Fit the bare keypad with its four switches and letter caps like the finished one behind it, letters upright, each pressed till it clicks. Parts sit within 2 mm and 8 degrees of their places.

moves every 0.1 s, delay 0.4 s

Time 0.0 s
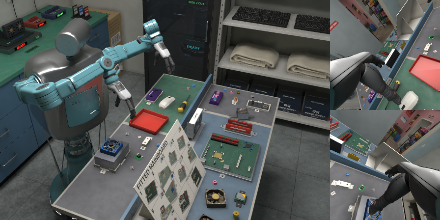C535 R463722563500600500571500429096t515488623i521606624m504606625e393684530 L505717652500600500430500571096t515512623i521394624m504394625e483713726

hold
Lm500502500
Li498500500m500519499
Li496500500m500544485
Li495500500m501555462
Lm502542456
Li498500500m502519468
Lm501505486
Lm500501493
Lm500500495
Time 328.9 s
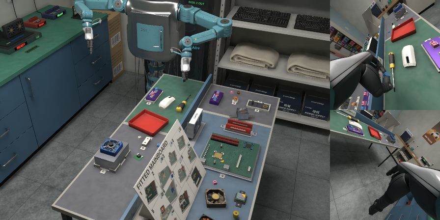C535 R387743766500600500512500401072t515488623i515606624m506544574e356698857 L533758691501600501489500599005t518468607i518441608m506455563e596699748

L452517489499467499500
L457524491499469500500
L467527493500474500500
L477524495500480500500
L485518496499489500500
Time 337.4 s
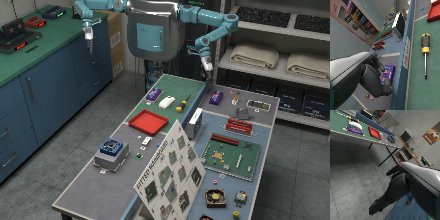C535 R387743766501600500512500401072t515488623i515606624m506544574e356698857 L572758694500600500463500593013t517473606i517433607m506457574e613697771

L541530507500514500500
L530528505500510500500
L519521502500506500500
L512515502500503499500
L506508501
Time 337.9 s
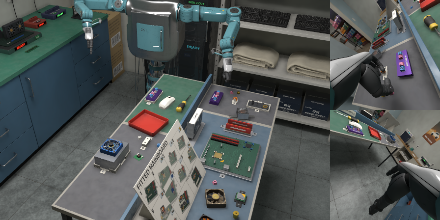C535 R387743766501600500512500401072t515488623i515606624m506544574e356697857 L602764700500600500491500600013t517473606i517433607m506457574e619695791

L502503500
L500501500
hold
hold
hold
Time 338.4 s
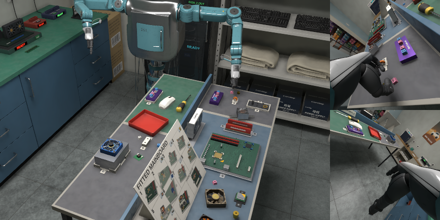C535 R387743766501600500512500401072t515488623i515606624m506544574e356698857 L613774701500600500501500600013t517473606i517433607m506457574e619695790

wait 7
L500505500
L501511501500501501500
L501519501
L501524501500501500500
L500522501
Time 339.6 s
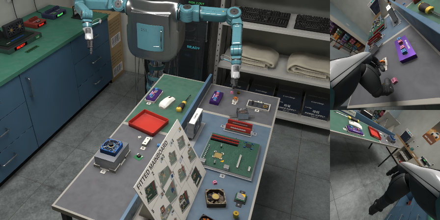C535 R387743766501600500512500401072t515488623i515606624m506544574e356698857 L613774701500600500501500600013t517473606i517433607m506457574e619695790

L500516500
L500509500
L500504500
hold
hold
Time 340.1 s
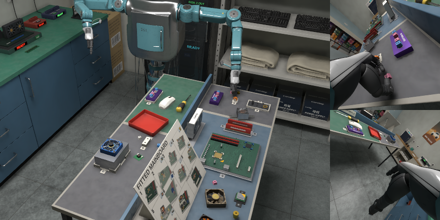C535 R387743766501600500512500401072t515488623i515606624m506544574e356698857 L613785702500600500503500600013t517473606i517433607m506457574e618696786

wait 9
Lt500497500i500502500
Lt500495500i500505500
hold
Li501505500
Li501505500
Lt501499500i501505500
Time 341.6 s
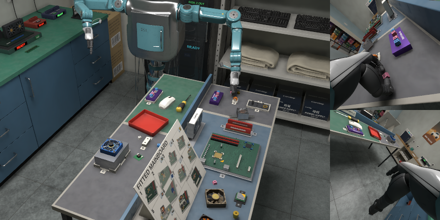C535 R387743766501600500512500401072t515488623i515606624m506544574e356698857 L613786702500600500503500600013t517473606i518433607m506457574e617696784

Lt500498500i500505500
Lt500499500i499500500
Lt500499499i500501499
Lt501497498i501504498m500500497
Lt501496497i501505497
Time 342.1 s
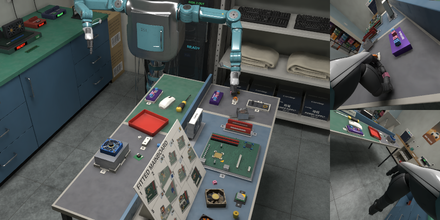C535 R387743766501600500512500401072t515488623i515606624m506544574e356698857 L613786702500600500503500600005t517468606i518440608m506457574e617696784

Lm500500497
Lt500494497i501507497m500500497
Lm500500497
Lm500500497
hold
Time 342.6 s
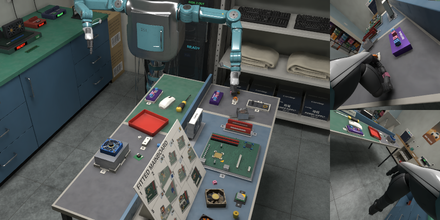C535 R387743766501600500512500401072t515488623i515606624m506544574e356698857 L613786702500600500503500600004t518468606i518441608m506457572e617696784

Lm500500497
hold
L500500500
L500494500m500499497
L499484500500499500500
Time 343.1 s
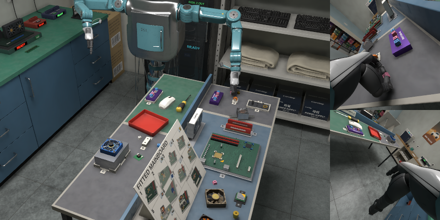C535 R387743766501600500512500401072t515488623i515606624m506544574e356698857 L613786702500600500503500600004t518467607i518441608m507457567e617696784

L492469499500494500500
L484457499500489500500e504497519
L472454498500486500500
L461459497500484500500
L452468496500484500500
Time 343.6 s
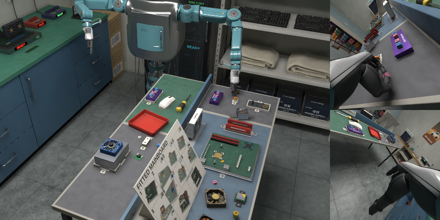C535 R387743766501600500512500401072t515488623i515606624m506544574e356698857 L612781702500600500501500600004t518467607i518441608m507456563e618696786

L447476495500484500500
L443485496500484500500
L441492496500484500500
L441497496500484501500
L441500496500484501500
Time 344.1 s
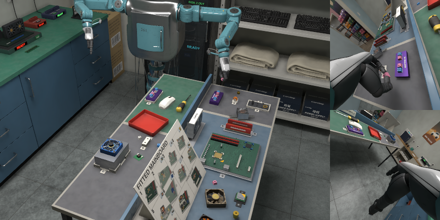C535 R387743766501600500512500401072t515488623i515606624m506544574e356698857 L593761700500600500475500597004t518467607i518441608m507456563e619695790

L441501496501485500500e464505442
L440501496501485500500e457503443
L440500495500484500500e450504446
L440501496500484500500e446506452
L440500496500485500500e441507458
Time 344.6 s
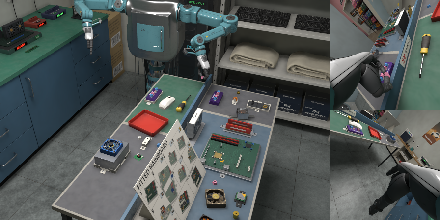C535 R387743766500600500512500401072t515488623i515606624m506544574e356698857 L562757698499600500448500585004t518467607i518441608m507456563e610698766

L440501497500485500500t499495497m500499500e438503465
L440504497501485500500e432492470
L440507497500485500500e429483477
L443515497500485500500e429487485
L448524497500485501500e434503493
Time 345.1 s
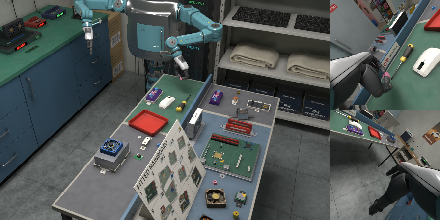C535 R387743766500600500512500401072t515488623i515606624m506544574e356698857 L530757695500600500426500567004t518467607i518441608m507456563e583701738

L460527497500488501500e448515499
L473526498500491500500e462518502
L484519499499495500500
L490512500
L495506500
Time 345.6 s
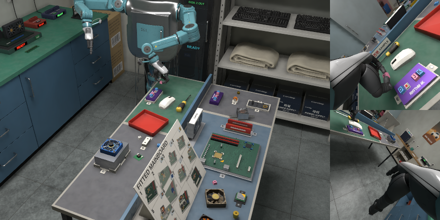C535 R386743766500600500512500401072t515488623i515606624m506544574e356698857 L503764694500600501411500546004t517467607i518441608m507455563e546697727

hold
L499501499
hold
L500500500
hold
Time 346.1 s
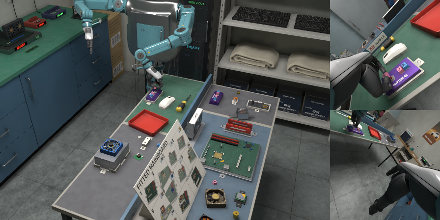C535 R387743766501600500512500401072t515488623i515606624m506544574e356698857 L494773693500600500408500538004t517467607i518441608m507455563e534704728

hold
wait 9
L500504499
L500508499
L500510499
L500509500500499501500
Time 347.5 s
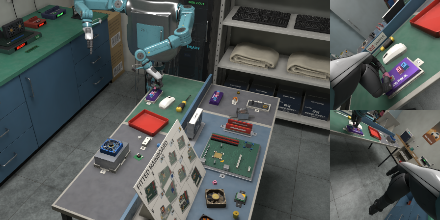C535 R387743766501600500512500401072t515488623i515606624m506544574e356698857 L494773693500600500408500538004t517467607i518441608m507455563e534704728

L500507500500498501500
L500505500500497500500
L500505500500497500500i502508496
L501507501500497500500
hold
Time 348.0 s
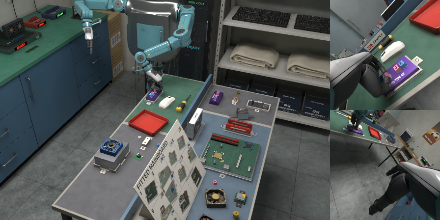C535 R387743766501600500512500401072t515488623i515606624m506544574e356698857 L494777692500600500407500538004t517467607i518441608m507455563e533706729

hold
hold
L500507500
L500509500
L500511501
L500513501t501494498i500507498
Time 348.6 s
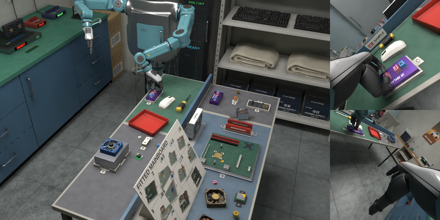C535 R386743766501600500512500401072t515488623i515606624m506544574e356698857 L493777692499600499406500533004t517467606i519442608m507455563e532707729

L501514501
L501514500
hold
hold
hold
L501512501t502495498
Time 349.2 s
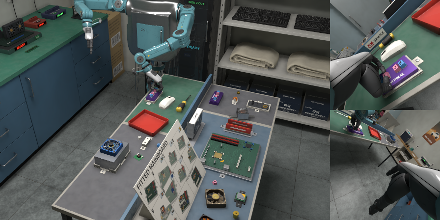C535 R387743766501600500512500401072t515488623i515606624m506544574e356698857 L493778692499600499406500533004t517467606i519441607m507455563e532707729

L501507501501502499500t501498499i501504499
L501503500501503499500t500501500i500501500
L501502500501502500500i500499500
Lt499502500i499498500
Lt500503500i500497500
L500500500t500504500i500496500
L500499500t500505500i499495500m500501504
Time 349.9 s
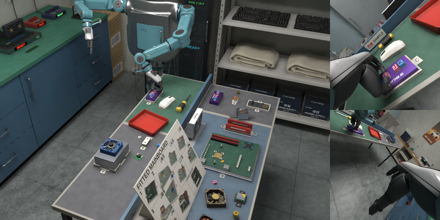C535 R387743766501600500512500401072t515488623i515606624m506544574e356698857 L493778692500600500407500536004t517467606i519441607m507455563e532707729

Lt501503501m500502507
Li499497500m500502507
Lm500500506
Lm500500505
hold
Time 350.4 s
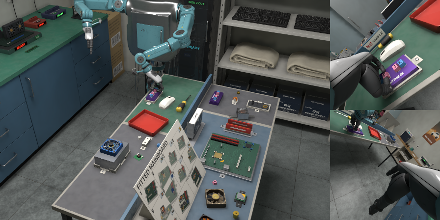C535 R387743766501600500512500401072t515488623i515606624m506544574e356698857 L494778692500600500407500536010t516471605i518437607m507455563e533707729

hold
L500493500
L499484504
L497474516e505482497
L496467528e505469497
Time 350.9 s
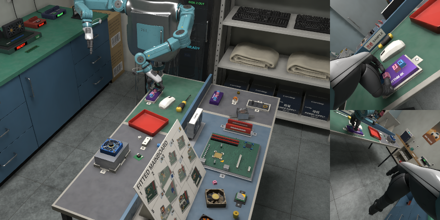C535 R387743766501600500512500401072t515488623i515606624m506544574e356698857 L493778692500600500407500536013t517473606i517433607m507457574e533707729

L495458531e503456499
L496454529501501499500e499450502
L497461524e496456504
L497473520e494464506
L498489515e495477505
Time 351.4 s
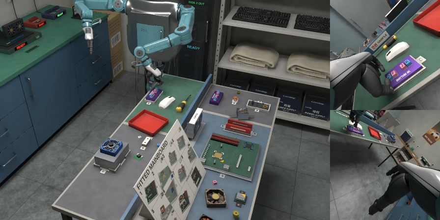C535 R387743766501600500512500401072t515488623i515606624m506544574e356698857 L492768699499600500407500536013t517473606i517433607m507457574e535700728

L498499510e496489503
L499504505
hold
L500500501
hold
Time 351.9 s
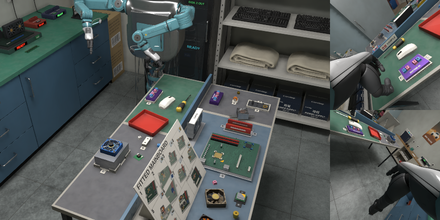C535 R387743766501600500512500401072t515488623i515606624m506544574e356697857 L491751710500600500407500537013t517473606i517433607m507457574e533679730

L500500500
hold
hold
hold
hold
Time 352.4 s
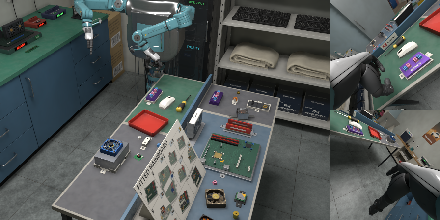C535 R387743766501600500512500401072t515488623i515606624m506544574e356698857 L491752712500600500407500537013t517473606i517433607m507457574e533679730

hold
hold
hold
hold
hold
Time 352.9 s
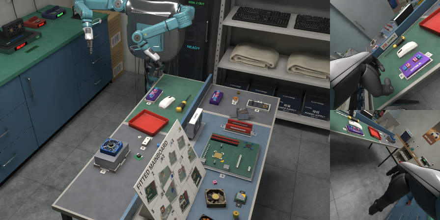C535 R387743766501600500512500401072t515488623i515606624m506544574e356698857 L491752712500600500407500537013t517473606i517433607m507457574e533679730

hold
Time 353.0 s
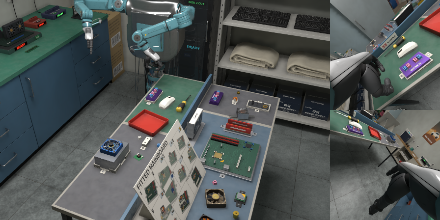C535 R387743766501600500512500401072t515488623i515606624m506544574e356698857 L491752712500600500407500537013t517473606i517433607m507457574e533679730

hold
hold
hold
hold
hold
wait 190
done
